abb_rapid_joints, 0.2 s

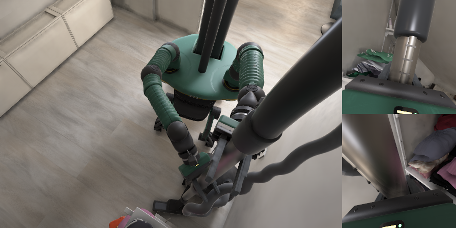R joints 7 63 79 51 128 -38 -10, 730 170 733, 54 68 -49, 77 -64 -4, 44. L joints -15 25 -20 50 -101 -11 -68, 765 122 1106, 97 -17 20, -17 -99 0, 42. Torso joints 172. Base. Camera 865 30 1514, -45 -11 -88, -30 95 4
T_ROB_R: MoveAbsJ [6.7,63.3,78.6,51.1,128.4,-38.4,-9.6], vmax, fine, tool0;
T_ROB_R: g_MoveTo 43.8;
T_ROB_L: MoveAbsJ [-15.3,24.9,-20.5,50.5,-100.7,-11.2,-68.0], vmax, fine, tool0;
T_ROB_L: g_MoveTo 42.3;
Set_torso [172.0];
Set_base [0.0,0.0,0.0];

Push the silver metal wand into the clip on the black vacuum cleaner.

T_ROB_R: MoveAbsJ [7.9,61.8,78.2,54.5,128.6,-37.7,-6.4], vmax, fine, tool0;
T_ROB_R: g_MoveTo 33.4;
T_ROB_L: MoveAbsJ [-16.7,25.0,-22.0,50.6,-102.7,-10.7,-65.8], vmax, fine, tool0;
T_ROB_L: g_MoveTo 33.0;
Set_base [0.0,0.1,0.0];
